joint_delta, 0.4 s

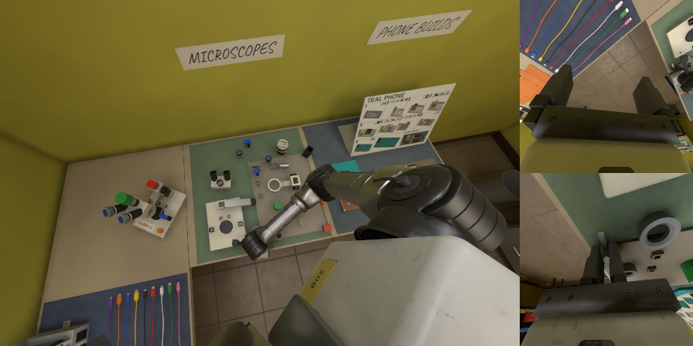R joints 18 21 -85 99 27 -91 34, 184 -62 785, -16 -17 -97, 73 -69 0, 12. L joints 62 85 -74 136 80 -83 51, 325 375 1142, 0 0 -100, 0 -100 0, 94. Torso joints 523. Base. Head -50 69. Camera 196 -43 1646, 23 -28 -93, -77 -64 0

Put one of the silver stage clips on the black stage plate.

R505504498518503486496488 E500500
